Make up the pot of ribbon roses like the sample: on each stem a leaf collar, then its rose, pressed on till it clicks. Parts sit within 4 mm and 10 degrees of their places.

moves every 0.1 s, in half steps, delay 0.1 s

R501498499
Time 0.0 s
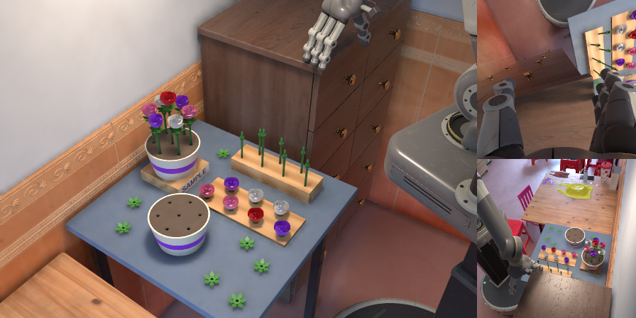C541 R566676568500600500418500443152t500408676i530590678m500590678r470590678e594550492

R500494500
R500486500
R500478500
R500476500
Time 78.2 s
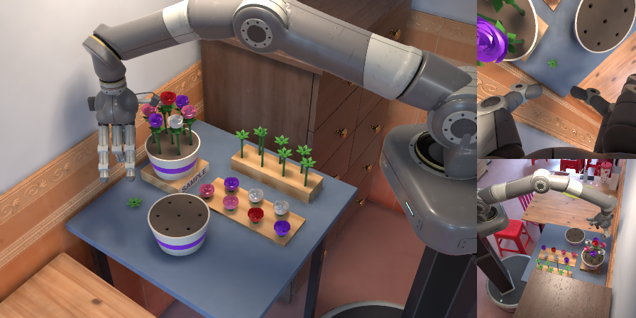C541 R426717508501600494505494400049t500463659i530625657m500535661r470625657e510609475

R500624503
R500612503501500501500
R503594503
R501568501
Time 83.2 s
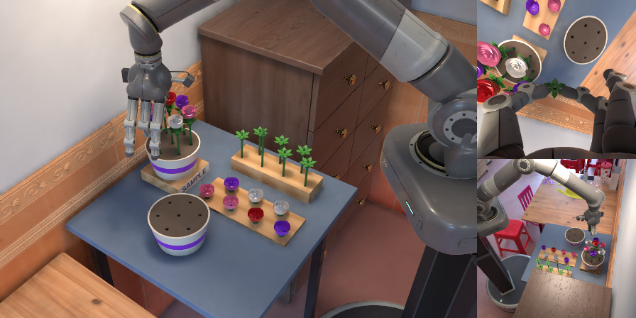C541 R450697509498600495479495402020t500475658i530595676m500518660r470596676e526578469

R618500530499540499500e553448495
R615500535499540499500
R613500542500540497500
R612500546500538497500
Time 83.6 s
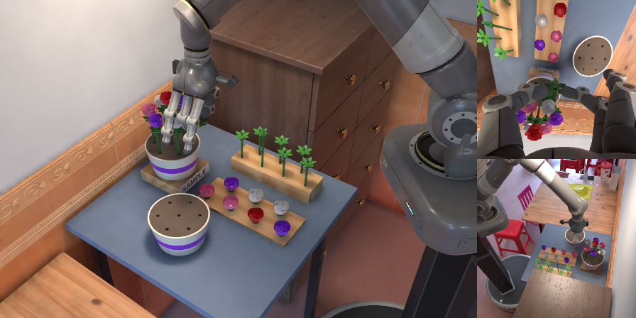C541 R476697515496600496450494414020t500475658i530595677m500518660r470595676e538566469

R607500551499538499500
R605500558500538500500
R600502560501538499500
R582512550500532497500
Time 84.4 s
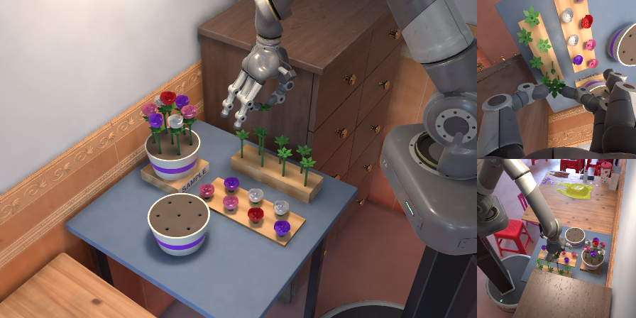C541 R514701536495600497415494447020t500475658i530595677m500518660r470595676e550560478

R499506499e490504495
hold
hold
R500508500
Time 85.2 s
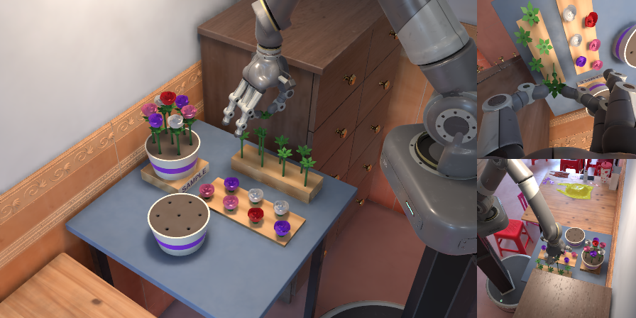C541 R514708536496600497415495447020t500475658i530595677m500518660r470595676e546564480

R501534499
R501522499
R499516499
hold
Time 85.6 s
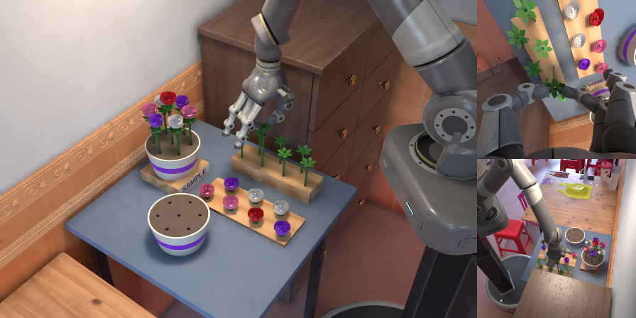C541 R514716535496600497415495447020t500475658i530595677m500518660r470595676e543568484

R500502500
hold
hold
R500506500
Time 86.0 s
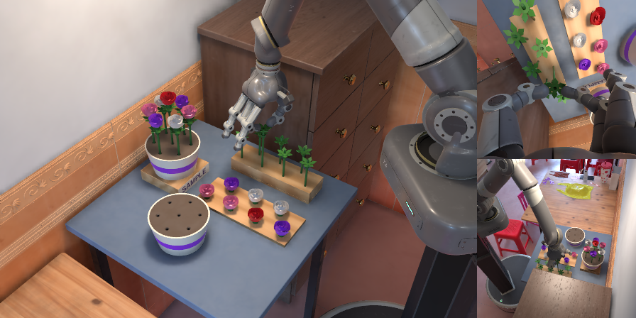C541 R514717535496600497415495447020t500475658i530595677m500518660r470595676e542569484

R500512500
R500512500
R500510500
Rt500503498i500508496m500496497r500507496
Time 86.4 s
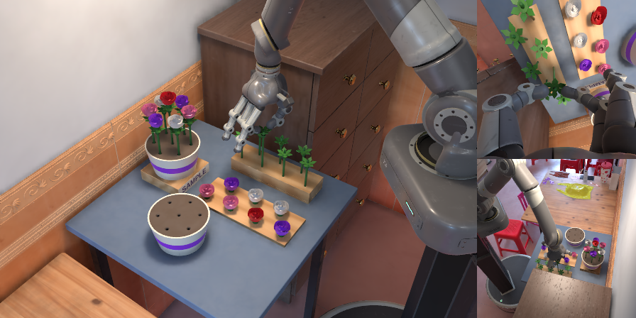C541 R514719535496600497415495447020t500475658i530595677m500518660r470595676e542570485

R500502500t500498499i500520488m500505499r500517491
Rt500494500i500521487m500511500r500521488
Rt500493500i500516489m500512500r500517488
Ri500513490r500509493
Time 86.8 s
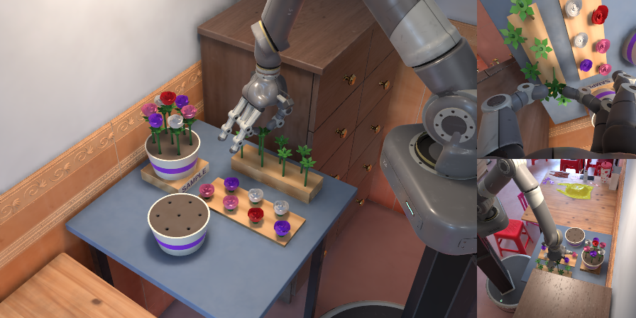C541 R514720536496600497415495447026t500473658i530611667m500522660r470611668e541570486

Ri500509493m500503500r500505495
Rr500506495
hold
Rr500504497
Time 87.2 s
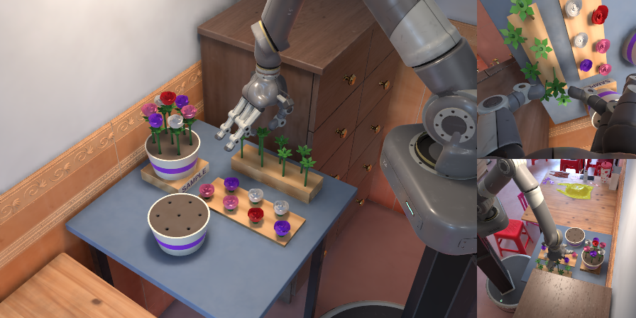C541 R514720536496600497415495447039t500468658i530624657m500530660r470617664e541570486

R501498499t500497500m500503500r500505496
R501490499r500505496
R500480500r500504496
R500466500
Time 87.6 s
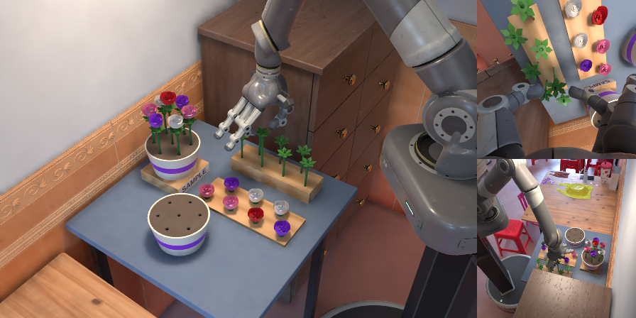C541 R514719535496600497415495447043t500466658i530625657m500532660r470622659e542570485

R500456500
R500462500
R500476500
R499488501
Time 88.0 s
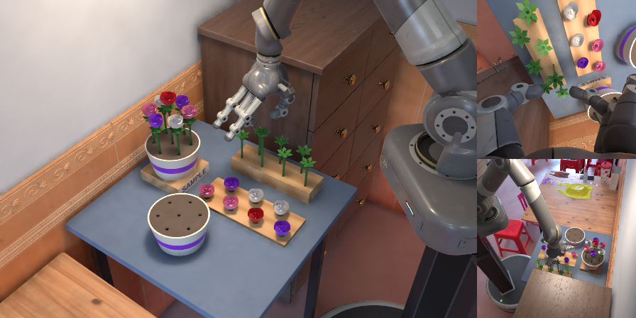C541 R514711535496600497415495447045t500465658i530625657m500533660r470624657e545565482

hold
R500500500
hold
Rt500500501
Rt500493508m500507507
Rt500476518m500525517
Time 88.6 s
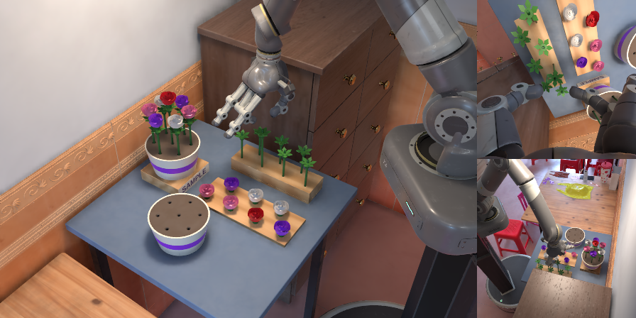C541 R514710535496600497415495447046t500464658i530625657m500533660r470625657e546565481

Rt500456519m500544518
Rt500457511m500546509
Rt500465500m500530501
Rm500514498
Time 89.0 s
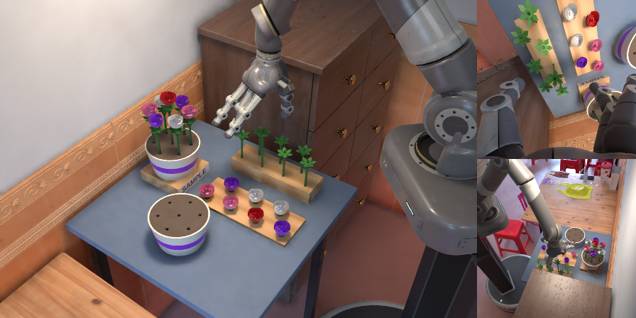C541 R514710535496600497415495447139t500420679i530625657m500583679r470625657e546565481

hold
Rt500497499
R500500497t500503500m500495500
R502502490t500512500m500487500
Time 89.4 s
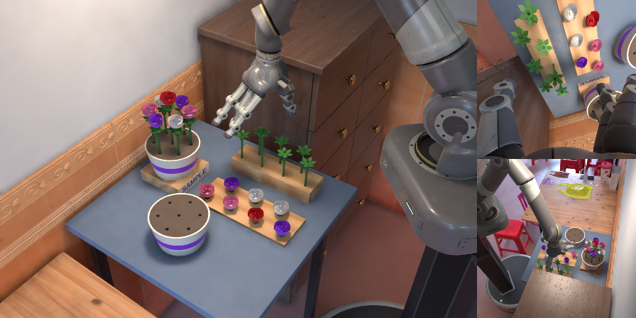C541 R514710535496600497415495447152t500408676i530625657m500590678r470625657e546565481

R505506479t500512500m500488500
R507512461t500510500m500489500
R511518444t500507500m500488500
R512520434t500507500m500488500e498490472
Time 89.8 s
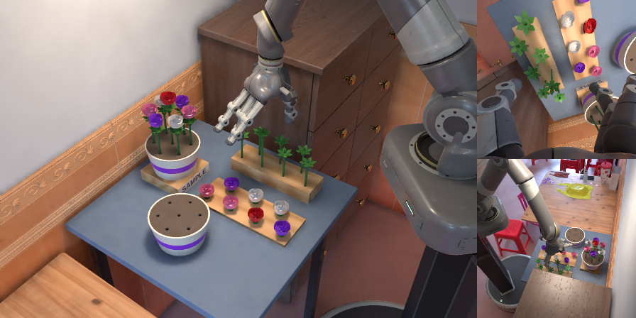C541 R515712529496600497415495447130t500422676i530625657m500574678r470625657e546564480

R514520430t500506500m500488500e497490470
R514520430501500499500t500507499m500488500e501490477
R512520431t500507499m500488500e501492480
R512522431t500508499m500488500e499494482
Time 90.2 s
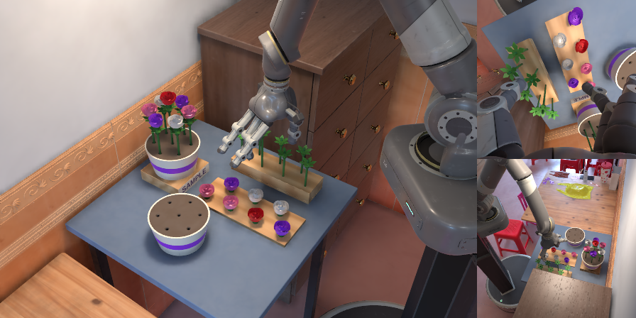C541 R518716513496600498415496447106t500429676i530625657m500559678r470625657e546561474

R514522430t500509500m500488500e498496486
R515522431t500509500m500488500e499496487
R514522430t500510500m500488500e498498489
R514522430t500510500m500489500
